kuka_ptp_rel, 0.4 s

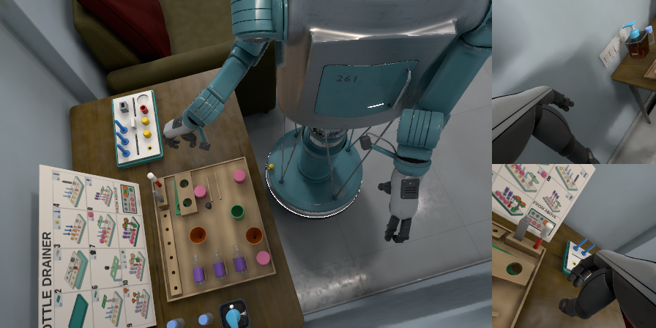R joints -30 1 35 141 -14 -98 68, 148 -479 844, 0 0 -100, -14 -99 0, 33, tips 15 23 124, 24 71 125, 6 71 125. L joints 25 -8 -38 126 -20 -115 27, 408 36 975, 0 0 -100, -100 0 0, 96, tips 15 12 123, 21 -106 124, 4 -106 125. Torso joints 330. Base. Camera 594 -232 1717, -39 -6 -92, 1 100 -7

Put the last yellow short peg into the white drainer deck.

R: PTP_REL {A1 0.06, A2 0.03, A3 0.01, A4 -0.06, A5 0.00, A6 -0.01, A7 -0.02}
R: GRIP(32.6)
L: PTP_REL {A1 0.03, A2 -0.03, A3 0.00, A4 -0.08, A5 0.00, A6 0.03, A7 0.01}
SET_base({forward -7.7, left 15.2, turn_left 0.00})
